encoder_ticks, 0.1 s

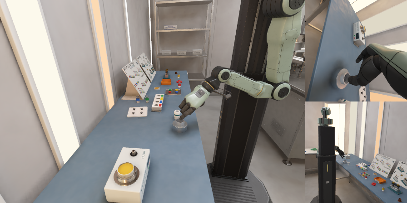R joints 69 -18 132 3 -67 -48, 220 -375 117, -25 -44 -86, 85 -52 2, 38, tips 19 17 149, 19 95 150, 8 53 90, -14 48 80. Torso joints 758. Base. Camera 966 -377 532, -89 -21 -41, -21 98 -4
2835,1849,3553,2084,1283,1505,38,19,17,149,19,95,150,8,53,90,-14,48,80,758,0,0,2048

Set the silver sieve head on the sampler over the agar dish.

2894,1810,3543,2148,1339,1368,39,19,17,149,19,96,150,8,53,90,-14,49,80,758,0,0,2048
